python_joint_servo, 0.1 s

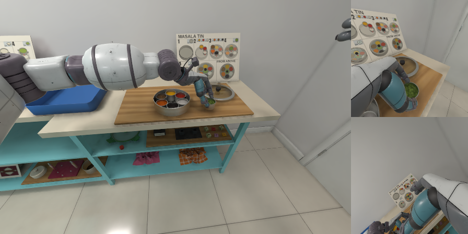R joints 67 65 9 137 -101 62 -83, 594 -226 1212, 29 90 -32, 95 -29 5, 119, tips 21 -14 152, 30 130 154, 6 130 155. L joints 127 47 -92 108 78 -41 67, 775 5 923, -12 -57 -81, -98 21 0, 31, tips 22 -23 153, 22 -94 155, 9 -54 85. Torso joints 287. Camera 258 23 1244, 73 20 -65, 27 -96 0
right.servo_j([1.173, 1.128, 0.159, 2.392, -1.762, 1.088, -1.450])
right.gripper.move(0.119)
right.move_thumb(0.021, -0.014, 0.152)
right.move_index(0.030, 0.130, 0.154)
right.move_middle(0.006, 0.130, 0.155)
left.servo_j([2.217, 0.829, -1.602, 1.893, 1.353, -0.712, 1.171])
left.gripper.move(0.031)
left.move_thumb(0.022, -0.023, 0.153)
left.move_index(0.022, -0.094, 0.155)
left.move_middle(0.009, -0.054, 0.085)
torso.move(0.287)

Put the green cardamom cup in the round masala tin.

right.servo_j([1.168, 1.127, 0.162, 2.394, -1.763, 1.088, -1.451])
left.servo_j([2.262, 0.833, -1.592, 1.897, 1.395, -0.744, 1.173])
left.gripper.move(0.016)
left.move_thumb(0.022, -0.033, 0.152)
left.move_index(0.023, -0.084, 0.154)
left.move_middle(0.009, -0.054, 0.082)
torso.move(0.288)
